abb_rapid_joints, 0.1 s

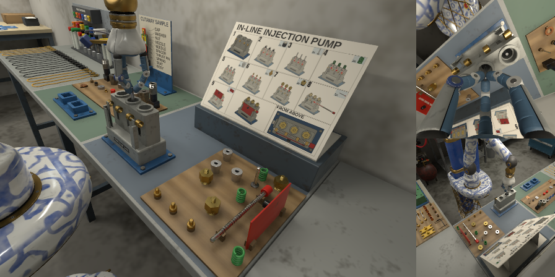R joints -24 7 -8 117 1 56 -9, 411 103 1002, 0 0 -100, 91 42 0, 4, tips 0 -11 147, 8 5 146, -9 5 146. Torso joints 513. Base. Camera 110 -453 1237, 63 56 -54, 69 -72 7
MoveAbsJ [-23.7,6.9,-7.6,116.9,0.9,56.1,-9.0], vmax, fine, tool0;
g_MoveTo 4.4;
Set_thumb [0.0,-10.6,146.5];
Set_index [8.3,4.7,146.3];
Set_middle [-9.3,5.0,146.5];
Set_torso [512.6];
Set_base [0.0,0.0,0.0];

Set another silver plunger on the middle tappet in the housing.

MoveAbsJ [-23.5,8.2,-7.5,118.4,1.1,53.3,-9.2], vmax, fine, tool0;
g_MoveTo 0.0;
Set_thumb [0.0,-3.8,143.5];
Set_index [-0.1,0.3,141.7];
Set_middle [-2.0,0.3,142.4];
Set_base [0.2,-0.1,0.0];
